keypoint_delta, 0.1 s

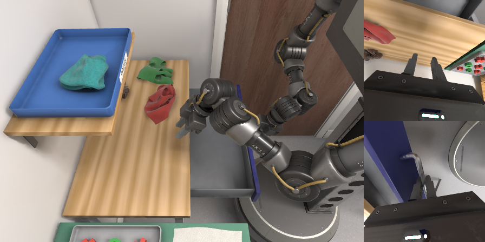R 292 875 589, -41 91 2, 91 41 -1, 10. L -23 648 467, -53 85 0, -1 -1 -100, 35. Base. Camera 1557, -2 79 61, 100 2 0

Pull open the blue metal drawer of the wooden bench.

R507499498513506498496498498 L502499499499500501499500501 B500500500
